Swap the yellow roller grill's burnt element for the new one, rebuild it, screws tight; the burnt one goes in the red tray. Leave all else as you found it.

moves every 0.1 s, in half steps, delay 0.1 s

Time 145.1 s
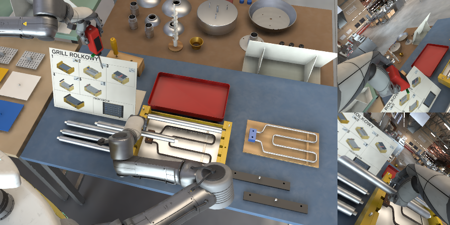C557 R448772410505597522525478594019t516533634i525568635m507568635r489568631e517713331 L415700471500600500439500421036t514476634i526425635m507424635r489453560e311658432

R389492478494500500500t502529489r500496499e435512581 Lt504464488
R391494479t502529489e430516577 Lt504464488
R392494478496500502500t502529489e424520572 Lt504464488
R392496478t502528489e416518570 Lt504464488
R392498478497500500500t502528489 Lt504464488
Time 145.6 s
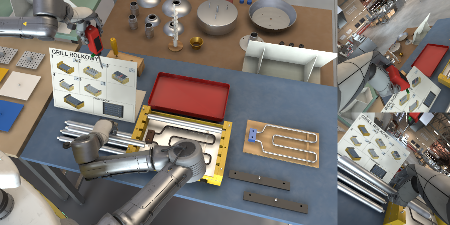C557 R418770405505598518525481595019t516533634i525568635m507568635r489568631e499717352 L415700471500600500439500421036t514476634i526425635m507424635r489453560e311658432

R391502479t502528489 Lt504464488
R401514480497498500500t502529489r500495498 Lt504464488
R419536483t502529489e427532529 Lt504464488
R450562488499500502500t502529489e450538512 Lt504464488
R478588492t502529489r500496499e477546496 Lt504464488
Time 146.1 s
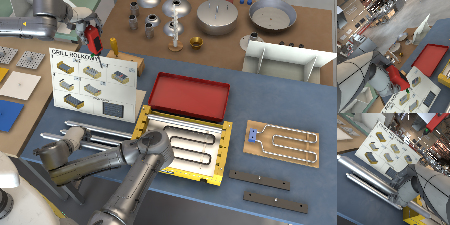C557 R393776400505599516525483595019t516533634i525568635m507568635r489567631e474725366 L415700471500600500439500421036t514476634i526425635m507424635r489453560e312658433

R495600496t502529489e493550486 Lt504464488
R503598497499500502500t502529489e496548483 Lt504464488
R503582497t502529489m499493498e498540485 Lt504464488
R501556496t502529489e499526489 Lt504464488
R501528496t502529489 Lt504464488
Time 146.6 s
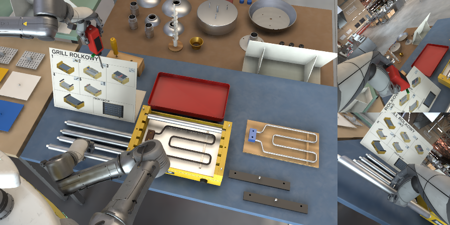C557 R392801400505599515525484596019t516533634i525568635m506568635r489568631e470737363 L415700471500600500439500421036t514476634i526425635m507424635r489453560e312658433

R503510497t502529489 Lt504464488
Rt502528489i498485495 Lt504464488
Rt502528489 Lt504464488
Rt501528489 Lt504464488
Rt501528490 Lt504464488
Rt501528490 Lt504464488
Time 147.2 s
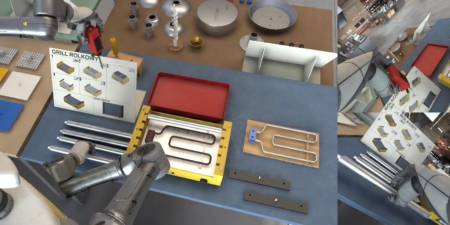C557 R392804400504599515525485596019t516533634i525568635m506568635r489568631e470739362 L415700471500600500439500421036t514476634i526425635m507424635r489453560e312658433

Rt501527490 Lt504464488
Rt501527490m500494498 Lt504464488
Rt501527490i498486495 Lt504464488
R498502496t501527490 Lt504464488
R498512496t501527490 Lt504464488
R498520496t501527490 Lt504464488
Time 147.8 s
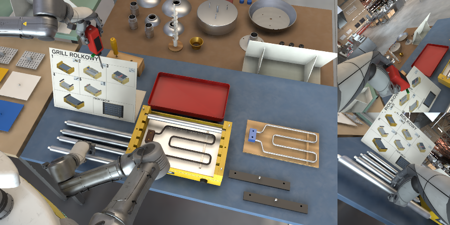C557 R392804400504599515525484596019t516533634i525568635m506569635r489568631e469739362 L415700471500600500439500421036t514476634i526425635m507424635r489453560e312657433

R500526494502498501500t501527490 Lt504464488
R500526494t501527490 Lt504464488
R500520497t501527490e498506499 Lt504464488
R500516497t500515496i499492498m500496499r500497499 Lt504464488
Rt500501500i500499500m500499500r500499500 Lt504464488
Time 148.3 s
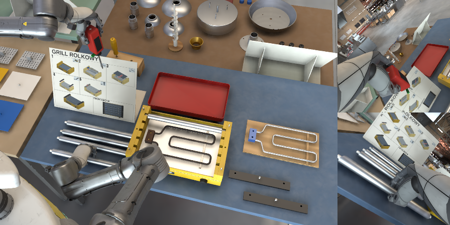C557 R391811400504599516524484596019t516533634i525568635m506569635r489568631e469743361 L415700471500600500439500421036t514476634i526425635m507424635r489453560e312658433

R500500497t500499500i500501500m500501500r500501500 Lt504464488
Lt504464488
Ri500501500m500501500r500502500 Lt504464488
Rt500500499i500501500m500502500r500502500 Lt504464488
Rt499496500i500505500m500505500r500505500 Lt504464488
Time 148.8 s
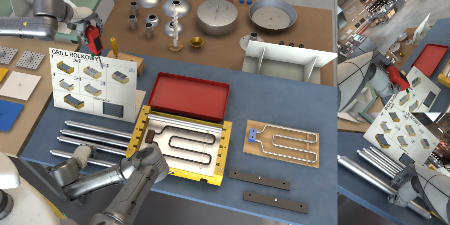C557 R391812400504599515524484596023t515530634i525570636m506570635r489569631e469743361 L415700471500600500439500421036t514476634i526425635m507424635r489453560e312658433

Rt499494500i500506500m500505500r500506500 Lt504464488
R500494497i500504500m500503500 Lt504464488
R501486496t499495500 Lt504464487
R500480497t500499500 Lt504464487
R500476497t500501500 Lt504464487
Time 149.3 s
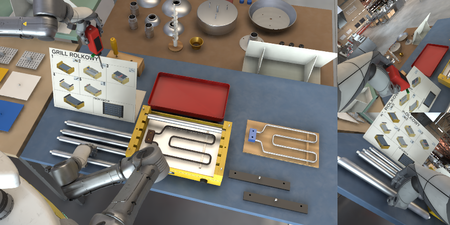C557 R391810400504599515524484596035t514524634i525575636m506575635r489576631e469743361 L415700471500600500439500421036t514476634i526425635m507424635r489453560e312658433

R506460500t500502500e509476508 Lt504464487
R514442502i499499500r500499500e519464509 Lt504464487
R543438508t500502500i499498500m500499500e545454500 Lt504464487
R575444515501500498500t500506499i499495499m500497499e571450485 Lt504464487
R601444521504500498500t500501500i501500500m500499500e590440472 Lt504464487
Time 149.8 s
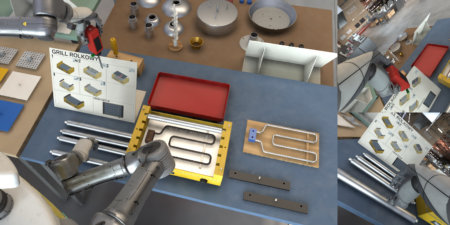C557 R398798401504599516524484596031t515527634i524574636m506574635r489575631e474736362 L415700471500600500439500421036t514476634i526425635m507424635r489453560e312658433

R615440526i500501500m500501500e598430461 Lt504464487
R618440529503500500500e599428451 Lt504464487
R618442529504500498500i500501500m500501500e592430443 Lt504464487
R621446528504500498500e587436433 Lt504464487
R627454528504502498500e580442426 Lt504464487
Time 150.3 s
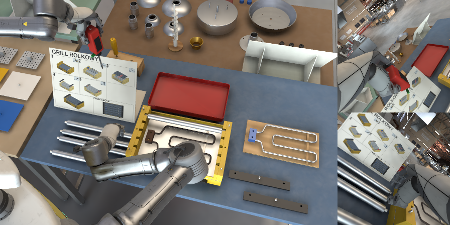C557 R428783410505598519524480595030t515528634i525574635m506575635r489575631e500718351 L415700471500600500439500421036t514476634i526425635m507424635r489453560e312658432

R631468529506502500500e574448421 Lt504464487
R633480530506500500500e561460423 Lt504464487
R633490530504500498500e550474427 Lt504464487
R631494532504500498500e541484432 Lt504464487
R631498529506500500500e534494437 Lt504464487
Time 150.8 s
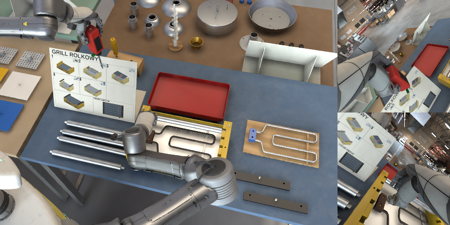C557 R463777419506597522524477594031t515528634i525574635m506575635r489575631e518705331 L415700471500600500439500421036t514476634i526425635m507424635r489453560e311658432

R631500529506502500500e527498444 Lt504464487
R625502527506502500500e520498456 Lt504464487
R609502524506500500500e513504469 Lt504464487
R581498517504500498500e507502482 Lt504464487
R550498509 Lt504464487
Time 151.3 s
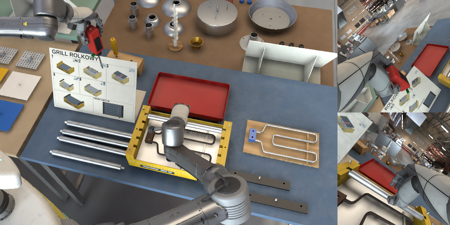C557 R496777428506596526524474593031t515528634i525574635m506575635r489575631e525703318 L415700471500600500439500421036t514476634i526425635m507424635r489453560e311658432

R521498503 Lt504464487
R506498500 Lt504463487
Lt504463487
Lt504464487
Lt504464487
Lt504464487
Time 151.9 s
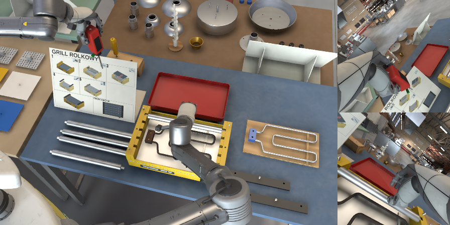C557 R500777429507596526524473593031t515528634i525574635m506575635r489575631e526703316 L415700471500600500439500421036t514476634i526425635m507424635r489453560e311658432

Lt504464487
Lt504463487
Lt504463487
Lt504464487
R500506497 Lt504464487
R500518497503500500500 Lt504464487
R498532496 Lt504464487
R498542496 Lt504463487
R500540497 Lt504463487
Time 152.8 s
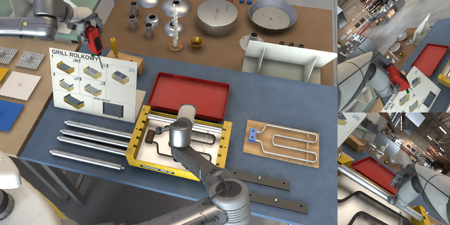C557 R500781429507596527524472593031t515528634i525574635m506575635r489575631e525707316 L415700471500600500439500421036t514476634i526425635m507424635r489453560e311658432

R500530497i500499500m500499500r500499500 Lt504464487
R500516497t501504500i500496500m500496500r500495500 Lt504464487
R497506497t501507500i500495500m500495500r500495500e496504507 Lt504464487
Rt501504500i500495500m500495500r500495500 Lt504464487
R500500497t500503500i500501500m500501500r500495500 Lt504463487
